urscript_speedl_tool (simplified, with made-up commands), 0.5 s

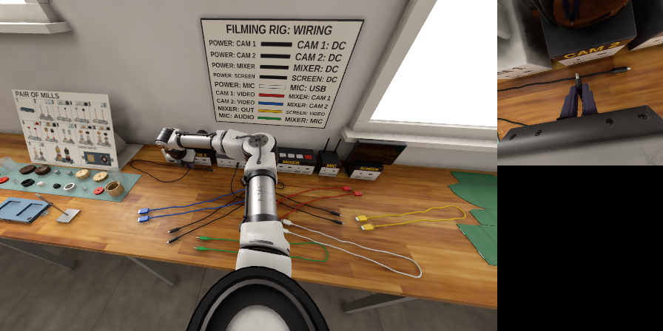R -282 559 572, 5 94 35, 99 0 -12, 10. Base. Camera 1460, 0 70 72, 100 0 0

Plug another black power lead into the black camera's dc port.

speedl(in_tool([0.043, 0.010, 0.019, 0.00, 0.00, -0.01]), a=5)
rq_move(255)
set_base([0.000, 0.000, 0.000])
